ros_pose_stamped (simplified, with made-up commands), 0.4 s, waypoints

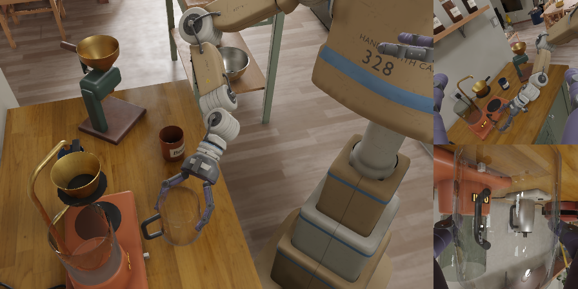R 513 -284 114, 88 13 -46, -15 99 0, 92, tips 0 -54 146, 0 55 147. L 278 -13 562, 8 -99 -14, -93 -2 -37, 126, tips 0 75 146, 0 -74 147. Camera 845 75 897, -53 -40 -75, -61 79 0
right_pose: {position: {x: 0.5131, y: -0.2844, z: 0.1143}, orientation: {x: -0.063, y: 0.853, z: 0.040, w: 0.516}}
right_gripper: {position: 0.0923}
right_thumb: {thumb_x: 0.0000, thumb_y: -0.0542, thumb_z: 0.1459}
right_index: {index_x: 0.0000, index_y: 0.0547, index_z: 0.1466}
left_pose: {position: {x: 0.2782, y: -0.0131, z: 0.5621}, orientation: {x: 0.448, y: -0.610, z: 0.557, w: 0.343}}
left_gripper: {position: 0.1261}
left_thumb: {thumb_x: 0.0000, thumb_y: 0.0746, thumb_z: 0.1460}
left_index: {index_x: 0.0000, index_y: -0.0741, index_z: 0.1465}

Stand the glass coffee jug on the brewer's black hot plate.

right_pose: {position: {x: 0.5747, y: -0.4147, z: 0.1108}, orientation: {x: -0.014, y: 0.852, z: 0.016, w: 0.523}}
right_gripper: {position: 0.0773}
right_thumb: {thumb_x: 0.0000, thumb_y: -0.0219, thumb_z: 0.1428}
right_index: {index_x: 0.0000, index_y: 0.0029, index_z: 0.1359}
left_pose: {position: {x: 0.2786, y: -0.0135, z: 0.5619}, orientation: {x: 0.448, y: -0.610, z: 0.557, w: 0.343}}
